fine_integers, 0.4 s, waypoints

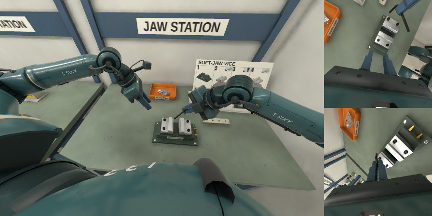R 435 41 185, 22 57 -79, -37 -70 -61, 5. L 396 199 203, 18 -42 -89, -87 -49 5, 30. Base. Head 20 46. Camera 105 28 521, 65 24 -72, 35 -94 0
43468,4067,18475,-24217,5692,-1093,479,39577,19860,20299,24327,-14099,5424,3011,0,0,0,3531,8028

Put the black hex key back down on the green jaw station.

43330,4443,19075,-22786,5506,-1208,0,39430,14477,21299,24143,-7237,3546,3011,0,3,1,3528,8026
